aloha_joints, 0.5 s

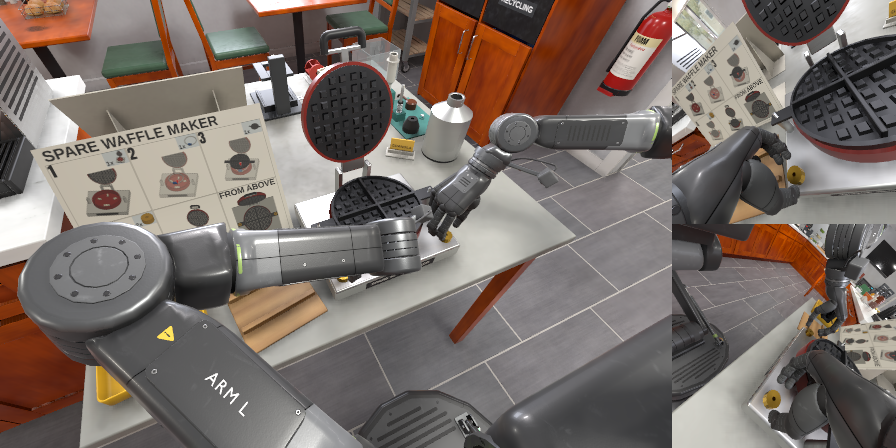R joints 110 50 -105 107 125 -58 -56, 430 -131 864, 0 -1 -100, -17 99 -1, 37, tips 15 20 125, 24 73 125, 6 73 125, -10 41 66, -22 39 60. L joints 118 34 -111 132 62 -89 119, 428 124 864, 0 0 -100, -94 -34 0, 37, tips 15 -21 125, 24 -73 125, 7 -73 125, -10 -40 66, -21 -39 60. Torso joints 193. Base. Camera 133 266 1394, 59 -25 -77, -39 -92 0
[2.055, 0.598, -1.945, 2.297, 1.075, -1.549, 2.082, 0.38, 0.015, -0.021, 0.125, 0.024, -0.073, 0.125, 0.007, -0.073, 0.125, -0.010, -0.040, 0.066, -0.021, -0.039, 0.060, 1.912, 0.880, -1.837, 1.861, 2.175, -1.006, -0.972, 0.39, 0.015, 0.020, 0.125, 0.024, 0.073, 0.125, 0.006, 0.073, 0.125, -0.010, 0.041, 0.066, -0.022, 0.039, 0.060, 0.193, 0.000, 0.000, 0.000]

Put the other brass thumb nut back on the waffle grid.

[2.007, 0.587, -1.973, 2.295, 1.016, -1.544, 2.111, 0.39, 0.015, -0.021, 0.125, 0.024, -0.072, 0.125, 0.006, -0.073, 0.125, -0.010, -0.040, 0.066, -0.021, -0.039, 0.059, 1.862, 0.880, -1.840, 1.855, 2.155, -0.976, -1.003, 0.40, 0.015, 0.020, 0.125, 0.024, 0.073, 0.125, 0.006, 0.073, 0.125, -0.010, 0.041, 0.066, -0.021, 0.039, 0.060, 0.193, 0.000, 0.000, 0.000]
